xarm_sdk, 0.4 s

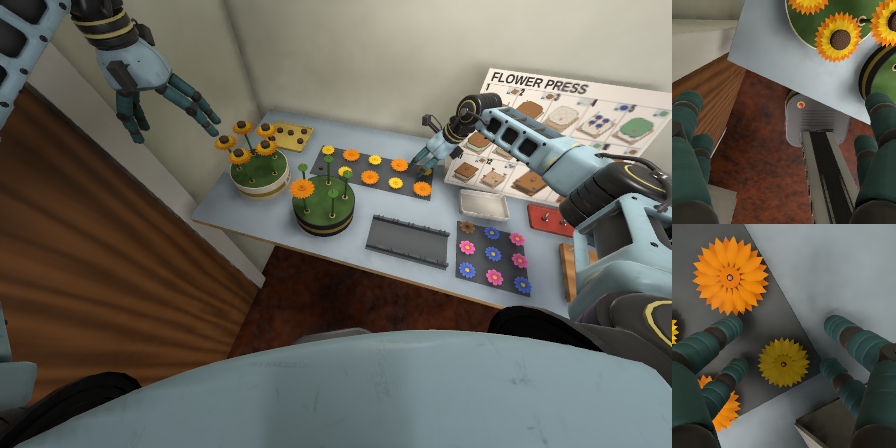R 604 -361 34, 25 17 -95, 58 -82 1, 57, tips 19 -37 131, 19 36 131, -19 37 131, -19 -37 131. L 531 232 280, 0 0 -100, 0 -100 0, 112, tips 19 66 131, 19 -66 131, -19 -66 131, -19 66 131. Base. Camera 121 -10 551, 50 -7 -86, -14 -99 0
right.set_servo_cartesian([603.7, -360.6, 33.6, 179.6, -17.6, 35.3])
right.set_gripper_position(436)
right.move_thumb(18.7, -37.0, 131.1)
right.move_index(18.6, 36.5, 131.3)
right.move_middle(-18.6, 37.0, 131.0)
right.move_ring(-18.6, -36.9, 131.0)
left.set_servo_cartesian([530.5, 232.1, 279.9, -180.0, 0.1, 0.0])
left.set_gripper_position(850)
left.move_thumb(18.6, 66.1, 131.0)
left.move_index(18.6, -66.1, 131.0)
left.move_middle(-18.6, -66.1, 131.0)
left.move_ring(-18.6, 66.1, 131.0)
base.move(0.0, 0.0, 0.0)

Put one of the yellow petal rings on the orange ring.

right.set_servo_cartesian([603.7, -360.5, 24.9, 179.5, -17.6, 35.3])
right.set_gripper_position(438)
right.move_thumb(18.7, -37.4, 130.9)
right.move_index(18.6, 36.8, 131.3)
right.move_middle(-18.6, 37.1, 130.9)
right.move_ring(-18.6, -37.3, 130.6)
left.set_servo_cartesian([530.6, 232.0, 279.9, -180.0, 0.1, 0.0])
